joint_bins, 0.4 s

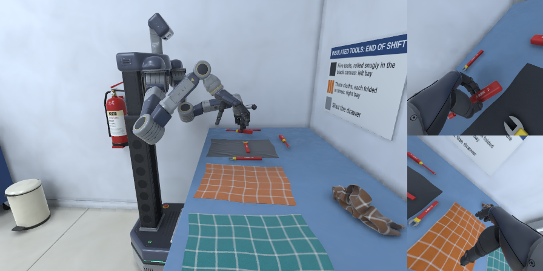R joints 78 62 -54 114 61 -97 15, 431 -360 1067, 0 0 -100, 100 0 0, 96, tips 15 -12 123, 21 106 124, 4 106 125, -13 107 122, -28 104 102. L joints -63 54 74 81 -85 -81 65, 508 160 885, 0 0 -100, -26 -96 0, 18, tips 15 -29 124, 24 -62 125, 7 -62 125, -10 -43 56, -22 -42 51. Torso joints 602. Base. Camera 420 -1226 1282, -12 95 -30, 99 11 -4

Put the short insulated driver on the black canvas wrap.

128 128 128 128 128 128 128 255 128 128 128 128 128 128 128 128 128 128 128 128 128 128 128 103 124 132 144 144 144 90 10 128 128 128 128 128 128 128 128 128 128 128 128 128 128 128 128 128 128 128
